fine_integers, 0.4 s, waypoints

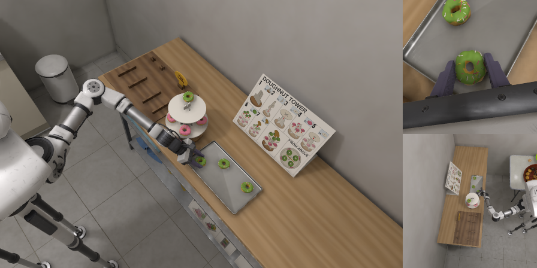R 737 -359 23, 37 -63 -69, -86 -50 -1, 47. Base. Camera 200 -716 1247, 45 31 -84, 63 -77 6
73674,-35856,2308,22301,-12864,9634,4671,0,0,0

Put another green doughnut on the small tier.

73835,-35653,6393,22309,-12856,9637,4631,8,4,-1
